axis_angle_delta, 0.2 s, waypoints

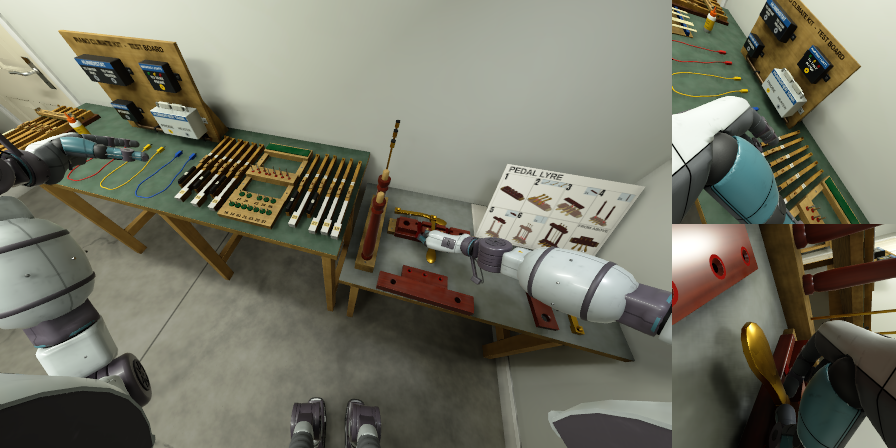R 655 -360 38, 69 -11 -72, 23 97 7, 3, tips 24 39 133, 27 70 136, 9 56 78. L 614 515 452, 58 -70 -42, -67 -70 24, 85, tips 21 14 152, 22 -129 153, 9 -54 93. Base. Camera 156 3 789, 59 2 -81, 3 -100 0

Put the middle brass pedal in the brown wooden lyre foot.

right position: 0.0 0.0 -0.1; rotation: -0.08 0.34 0.94 0.1; gripper: 0.0; thumb: 0.0 0.0 -0.1; index: 0.0 -0.1 -0.1; middle: 0.0 0.0 0.0
left position: 0.1 -1.8 -0.5; rotation: 0.31 0.00 -0.95 0.8; gripper: 7.3; thumb: 0.0 -0.8 0.2; index: 0.0 1.4 0.2; middle: 0.0 -0.1 0.1
base: 0.0 0.0 0.0
